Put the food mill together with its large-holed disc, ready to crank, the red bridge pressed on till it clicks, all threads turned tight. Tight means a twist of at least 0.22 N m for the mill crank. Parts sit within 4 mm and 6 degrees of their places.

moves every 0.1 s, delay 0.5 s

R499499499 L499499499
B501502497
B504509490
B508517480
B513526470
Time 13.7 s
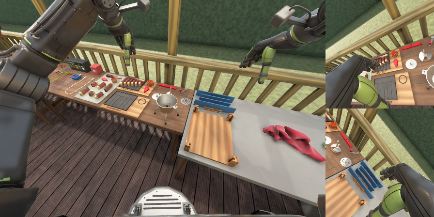C546 R582554346500600499498501600096t515488623i521606624m504606625r487607622l472604602e623549274 L464549371500600499503499400096t515512623i521394624m504394625r487393622l472396602e414539304

B518534461
B522541452
B525547444
B527552438
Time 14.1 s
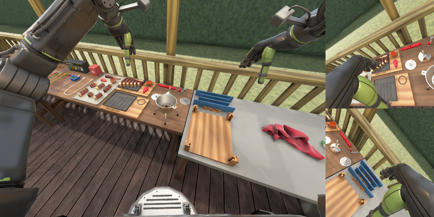C546 R582554346500600499498501600096t515488623i521606624m504606625r487607622l472604602e622549275 L464549371500600500503500400096t515512623i521394624m504394625r487393622l472396602e413539304

B530556434
B532558431
B534561427
B533561427
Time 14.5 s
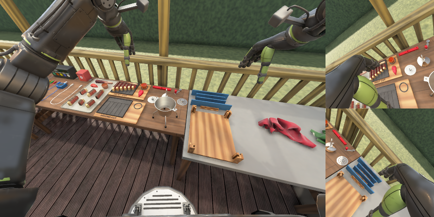C546 R581554346500600499498501600096t515488623i521606624m504606625r487607622l472604602e624549277 L463549371500600499503499400096t515512623i521394624m504394625r487393622l472396602e414539301

B533560428
B532558430
B530555434
B528552438
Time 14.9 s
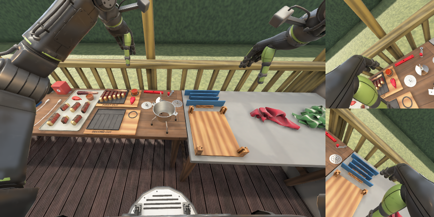C546 R582554346500600499498501600096t515488623i521606624m504606625r487607622l472604602e625549277 L464549371500600499503499400096t515512623i521394624m504394625r487393622l472396602e415539301

B525546445
B521541452
B517534461
B513526470
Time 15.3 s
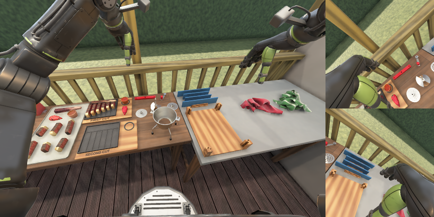C546 R582554346500600499498501600096t515488623i521606624m504606625r487607622l472604602e625549276 L464549371500600499503499400096t515512623i521394624m504394625r487393622l472396602e415539301

B509517479
B504509489
hold
hold
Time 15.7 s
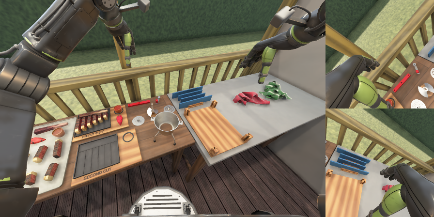C546 R582554346500600499498501600096t515488623i521606624m504606625r487607622l472604602e625549275 L464549371500600499503499400096t515512623i521394624m504394625r487393622l472396602e415539302

hold
hold
hold
hold
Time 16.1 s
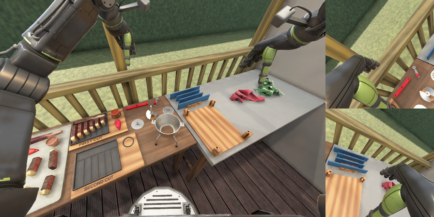C546 R582554345500600499498501600096t515488623i521606624m504606625r487607622l472604602e624549273 L464549371500600499503499400096t515512623i521394624m504394625r487393622l472396602e414539303

hold
hold
hold
Li499500500m500508500r500502501
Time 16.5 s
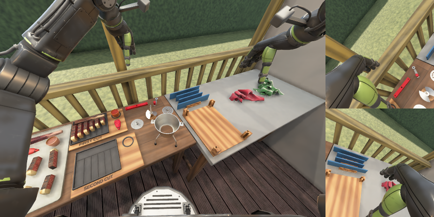C546 R582554346500600499498501600096t515488623i521606624m504606625r487607622l472604602e623549274 L464549371500600499503499400096t515512623i521394624m504394625r487393622l472396602e414539304

Li497500500m500530494r500525500l501510505
Li495500500m501552474r501555484l504540505
Li495500500m502550454r502558458l507562483
Lm502528458r502536447l506550456
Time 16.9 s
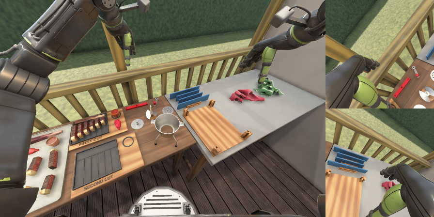C546 R582554346500600499498501600096t515488623i521606624m504606625r487607622l472604602e623549274 L464549371500600499503499400096t515512623i521394624m504394625r487393622l472396602e414539304

Lm501509477l503522457
Lm500501492l500501478
Lr500499497l500500494
Lm500500499r500500499l501500498
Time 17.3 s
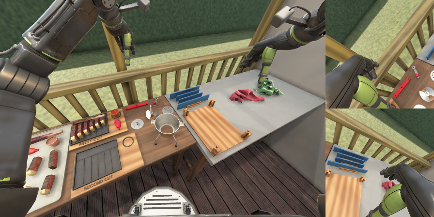C546 R582554346500600499498501600096t515488623i521606624m504606625r487607622l472604602e623549274 L464549371500600499503499400080t515512623i517395624m505439608r488438613l475425609e414539304

Ll501500498
Ll501500498
Ll500500498
hold
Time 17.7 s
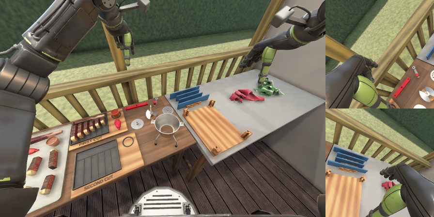C546 R582554346500600499498501600096t515488623i521606624m504606625r487607622l472604602e623549274 L464549371500600499503499400072t515512623i515395624m506456574r490460567l478461563e414539304

hold
Ll500499499
hold
L499500499t500496502i500508502
L503504500t500488502i500517502
L509510501500501501500t500487501i500516501
L515522501t500489501i500511500
L518534502500501501500i500510500
L520542502500501502500i500512500
L521544503501502502500t500498498i500511500
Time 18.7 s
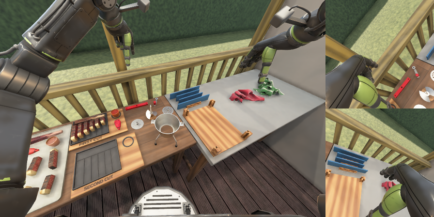C546 R582554346500600499498501600096t515488623i521606624m504606625r487607622l472604602e623549274 L464549371500600499503499400070t515512623i515397624m506456574r490460566l478461560e414539304

L521545503501502502500t500494499i500507500
L521545502500501502500t500491500i500506500e510519504
L522545502500501502500t500490500i500505500
L522544503501502502500t500489500
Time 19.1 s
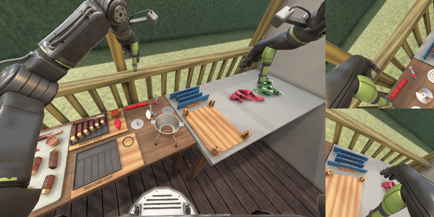C546 R582554346500600499498501600096t515488623i521606624m504606625r487607622l472604602e623549274 L469556372499600499502499400047t515497627i515414626m506456574r490460566l478461559e416544306

L521545503t500490500
L521545503500501502500t500497499i500505499r500500499
L522545503500501502500t501485497i502517495m500500498r500500497l501500498
L523544502501502502500t500496499i500503499m500500501r500500499l501500500
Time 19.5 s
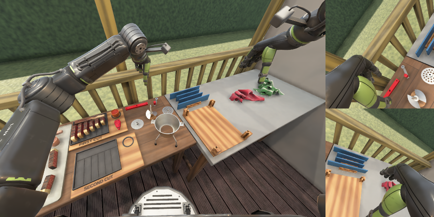C546 R582554346500600499498501600096t515488623i521606624m504606625r487607622l472604602e623549274 L479579374495600499499499400034t515491625i515427626m506456574r490460566l478461559e420553308

L523544502501502502500t500487498i501508498m500500499r500500499l500500499e524518501
L523543503t499504501i499490502m500500501r500500501l500500501e526516500
L523541504500501502500r500500501
L523536503501502502500i499491502
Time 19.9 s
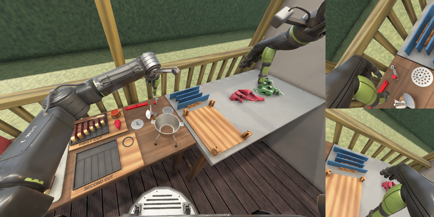C546 R582554346500600499498501600096t515488623i521606624m504606625r487607622l472604602e623549274 L488599375492600500498499400021t515480625i515431625m506456574r490460566l478461559e428563310

L519528502
L513519501
L506508501
L502502499500500500500
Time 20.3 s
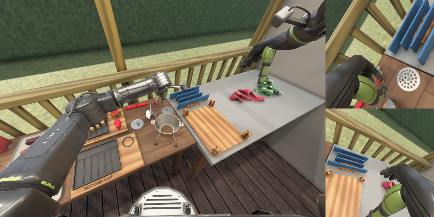C546 R582554346500600499498501600096t515488623i521606624m504606625r487607622l472604602e623549274 L498618377489599500495499400007t516470623i516439624m506457573r490460565l479461559e438571310

hold
L499498499
hold
hold
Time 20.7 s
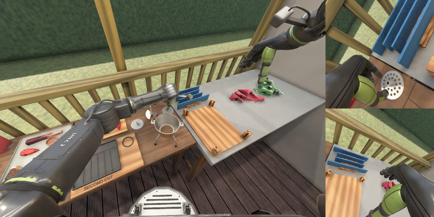C546 R582554346500600499498501600096t515488623i521606624m504606625r487607622l472604602e622549274 L506630379486599501493500400018t515476624i515430625m506457574r490460566l479461559e448576309

L499498499
L498497498
hold
hold
hold
